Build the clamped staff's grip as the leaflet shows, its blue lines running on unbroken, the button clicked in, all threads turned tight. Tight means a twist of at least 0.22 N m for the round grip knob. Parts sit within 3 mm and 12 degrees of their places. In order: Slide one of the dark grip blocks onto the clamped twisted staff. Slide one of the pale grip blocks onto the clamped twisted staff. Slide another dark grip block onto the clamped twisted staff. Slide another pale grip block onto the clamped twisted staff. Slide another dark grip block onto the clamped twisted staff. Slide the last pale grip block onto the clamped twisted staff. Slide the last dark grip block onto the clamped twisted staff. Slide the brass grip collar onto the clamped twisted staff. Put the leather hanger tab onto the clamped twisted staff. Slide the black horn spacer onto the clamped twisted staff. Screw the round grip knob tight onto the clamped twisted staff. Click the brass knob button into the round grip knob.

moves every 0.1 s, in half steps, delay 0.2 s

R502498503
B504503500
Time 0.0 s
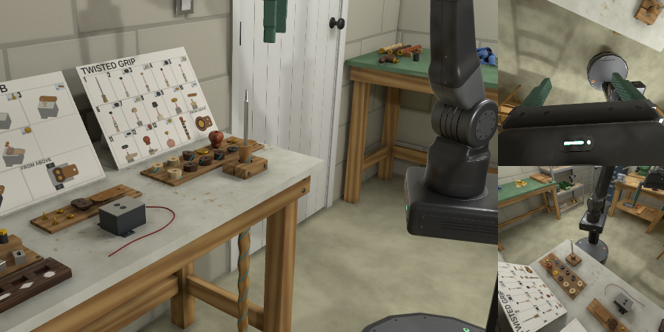C522 R513545517500600500522500597110e598500552

B513510500
B525519500
B536526500
B543531500
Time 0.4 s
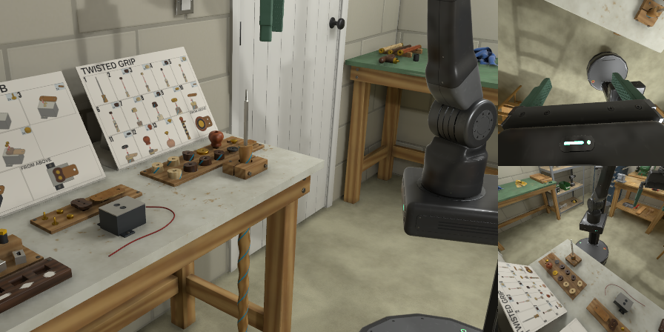C522 R510545516500600500522500597110e595500550

B544532500
B541530499
B534525499
R507496503 B524518500
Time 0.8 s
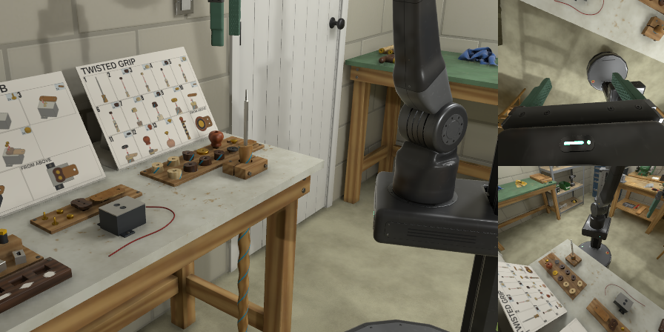C522 R488545506500600500522500597110e576501542

B511508500
hold
hold
hold
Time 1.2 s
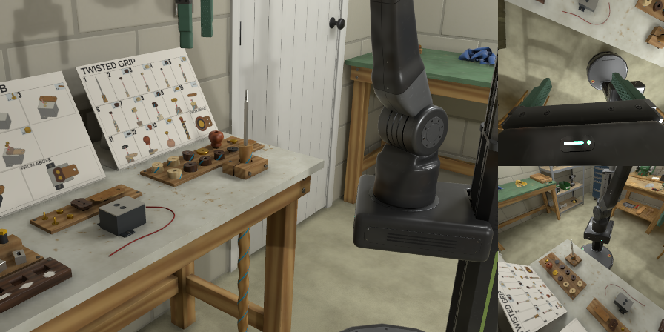C522 R478545502500600500523500597110e564500537

hold
hold
hold
R502504518500502500500
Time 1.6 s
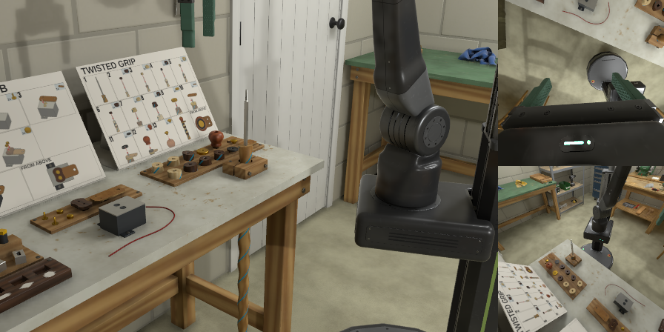C522 R478545502500600500523500597110e563501537

R498514539499504498500
R494526565498506497500
R493534587498508494500
R491540598498510494500
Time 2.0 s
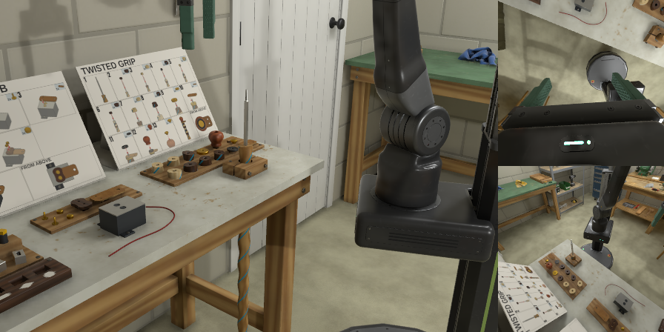C522 R478547508501600500524500597110e564500538

R491540602498510494500
R491540602500510496500
R491540602500510496500
R492542600498510494500
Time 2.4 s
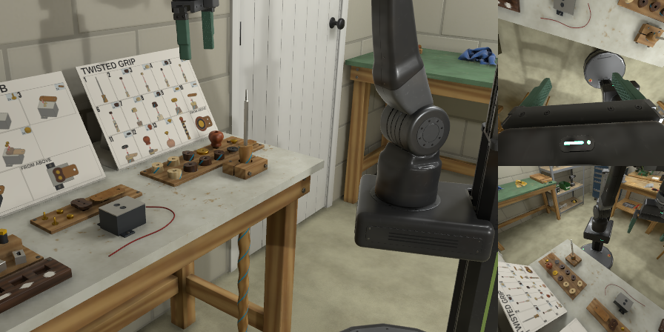C522 R476556529506600498531500595110e564499545

R492542600498510494500
R490542601500510496500
R491540602500510496500
R492542600498510494500
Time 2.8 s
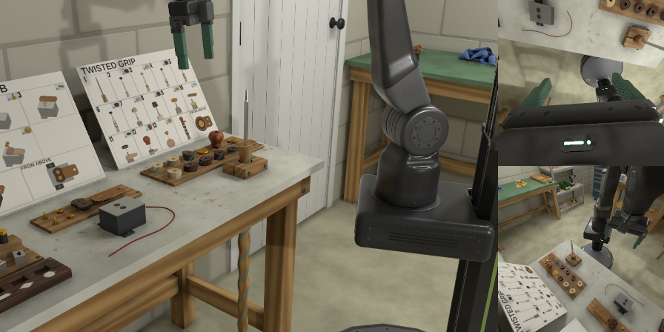C522 R473566551510599496539500592110e561499552

R492542600497510495500
R490540601497510495500
R490540601498510494500
R492542600500510496500
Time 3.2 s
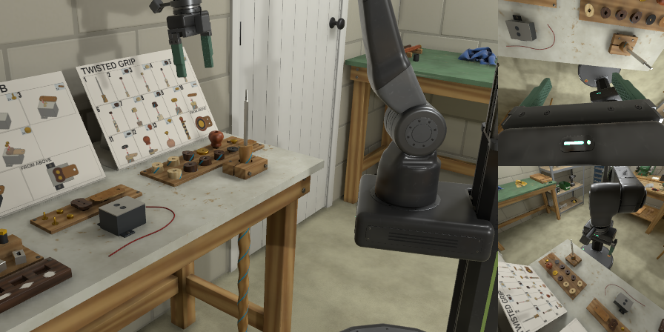C522 R471575573514599492546501589110e554502559

R492542600500510496500
R492540600497510495500
R491540598497508495500
R491542598498508497500
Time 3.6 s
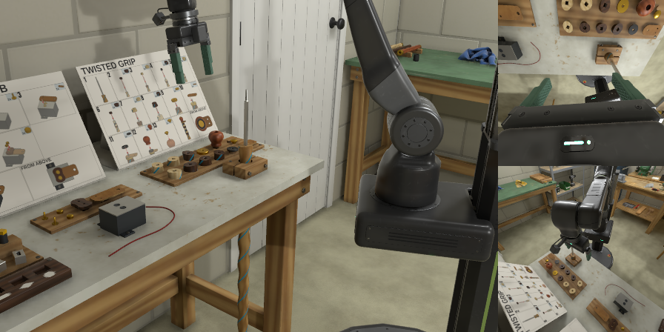C522 R469584593517598490552500586110e545507568

R491542598500510496500
R493540597498510494500
R493538590497510495500
R493528568
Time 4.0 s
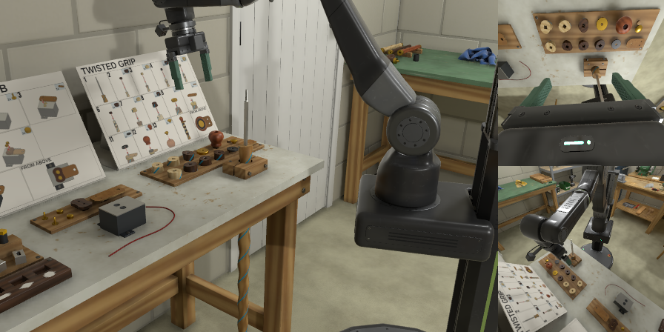C522 R466594618520597486558500581110e535516580

R497518544500504500500
R500506519
hold
R501498497
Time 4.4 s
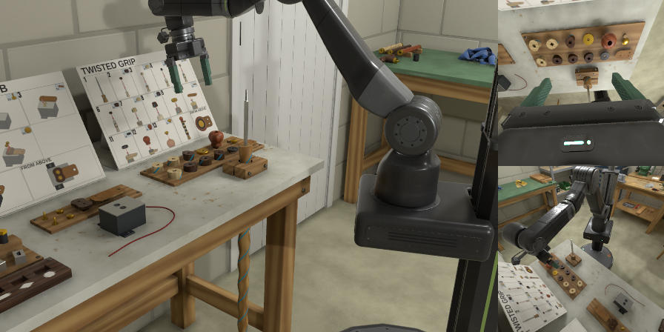C522 R465600631521596483562500578110e528524589

hold
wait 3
R502496496
hold
R503498498
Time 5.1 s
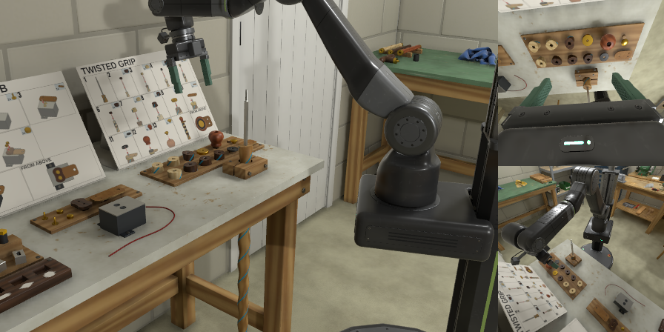C522 R465600631521596483562500579110e528524590

hold
hold
R505514492499500498460
R508532483498498497460
R515560472496496493460
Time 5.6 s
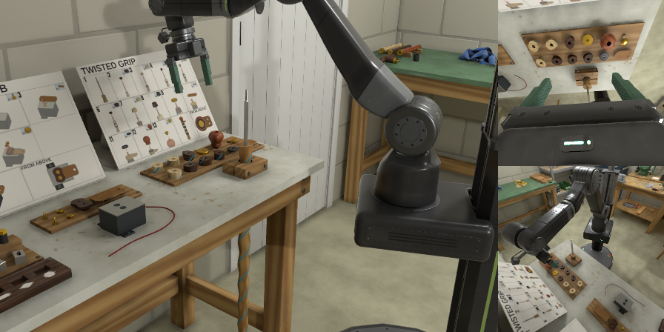C522 R465600631521596483562500579110e528524590

R521580463495496492500
R523592457493494493460
R522594456493494493479
R523594457495494492500
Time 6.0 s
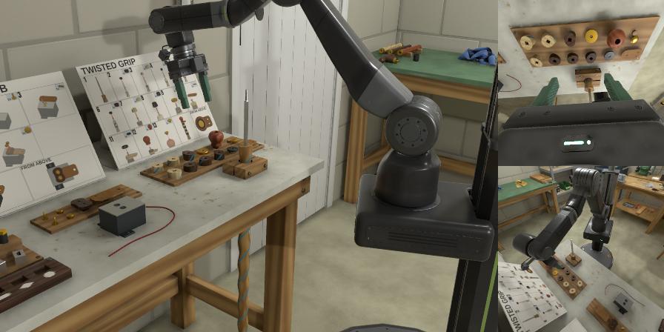C522 R468612626526595481560500580072e526526589

R522588460495496492500
R517566468496496493500
R511542479
R506518491499498498500
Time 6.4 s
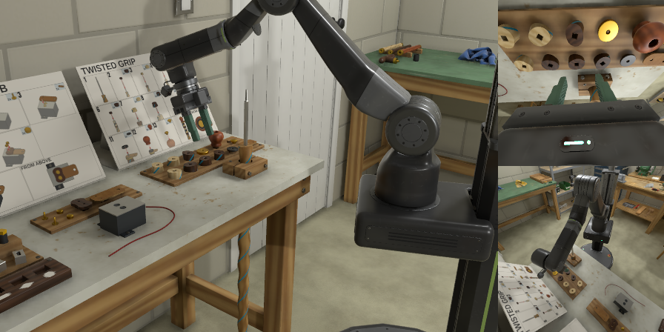C522 R472633616533592478557500582051e520531587

R503504498
hold
R502498499
R502500499
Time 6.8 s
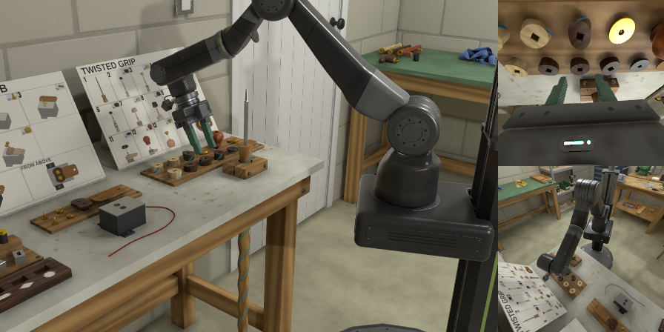C522 R474639614535591477555500583051e518533587

R502508499
R502518499500498500500
R502524499
R502528499
R502524499
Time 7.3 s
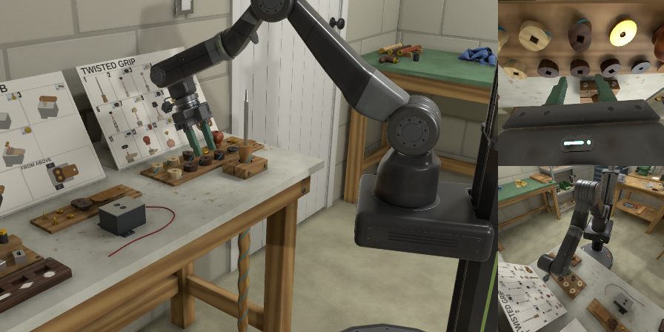C522 R474641614536591477555500584051e517534587

R502518499
R502510499
R502502499
hold
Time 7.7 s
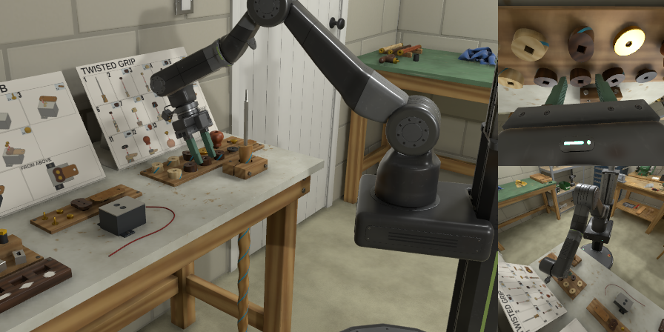C522 R474647614536591477554500584051e516537588

R502498499500498500460
R502498499500498500460
R502498499501500502460
hold
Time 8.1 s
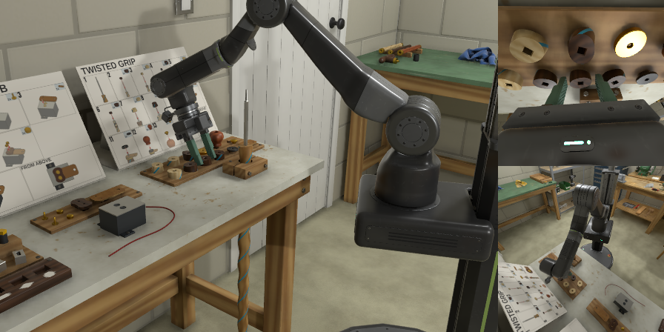C522 R474647614536590477554500584051e515537588

hold
R502500499500500500490
R502500499500500500490
R502498499500500500490
hold
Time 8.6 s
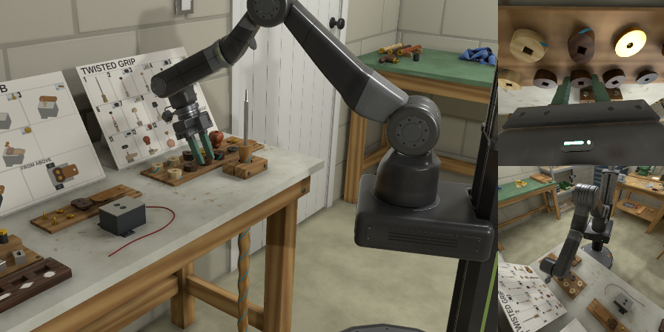C522 R474647614535591478554500584037e516537588

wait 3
R502482499
R502464499
R503444498
R508428497
R517412497
R525400494
